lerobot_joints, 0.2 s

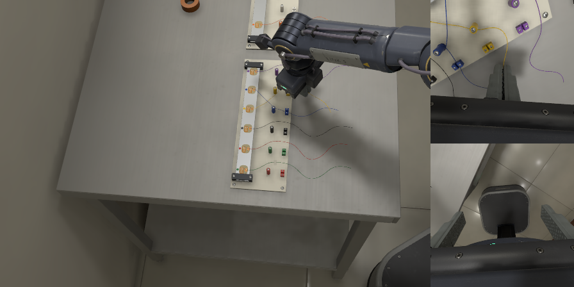R joints -41 32 -9 80 -12 80 36, 445 -12 1065, 0 0 -100, 0 -100 0, 110. L joints -22 57 -54 72 34 67 172, 575 250 878, -1 -14 -99, 35 -93 13, 1. Torso joints 483. Camera 98 609 1898, 41 -11 -90, -48 -87 -12
{"right_j1.pos": -40.9, "right_j2.pos": 31.5, "right_j3.pos": -9.3, "right_j4.pos": 80.1, "right_j5.pos": -12.2, "right_j6.pos": 80.0, "right_j7.pos": 35.8, "right_grip.pos": 100, "left_j1.pos": -22.1, "left_j2.pos": 56.9, "left_j3.pos": -54.1, "left_j4.pos": 72.5, "left_j5.pos": 34.1, "left_j6.pos": 66.6, "left_j7.pos": 172.5, "left_grip.pos": 1, "t1.pos": 482.6}

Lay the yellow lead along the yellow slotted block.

{"right_j1.pos": -40.9, "right_j2.pos": 31.5, "right_j3.pos": -9.3, "right_j4.pos": 80.1, "right_j5.pos": -12.2, "right_j6.pos": 80.0, "right_j7.pos": 35.8, "right_grip.pos": 100, "left_j1.pos": -22.6, "left_j2.pos": 56.7, "left_j3.pos": -54.2, "left_j4.pos": 73.1, "left_j5.pos": 34.0, "left_j6.pos": 66.3, "left_j7.pos": 172.6, "left_grip.pos": 4, "t1.pos": 482.6}
